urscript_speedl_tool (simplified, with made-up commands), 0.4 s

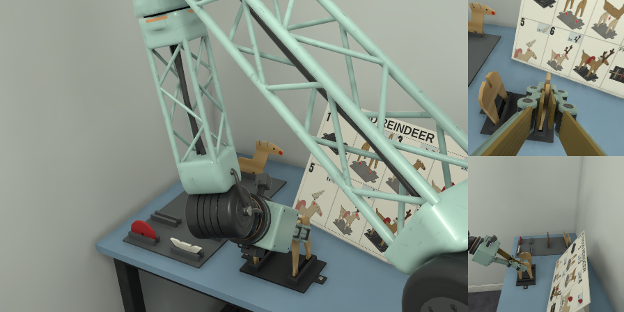R 78 736 1024, 42 62 66, 84 0 -54, 5. Camera 845, -4 47 88, 100 8 0

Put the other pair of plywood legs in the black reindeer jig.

speedl(in_tool([-0.003, 0.000, -0.001, 0.01, 0.03, 0.00]), a=5)
rq_move(255)
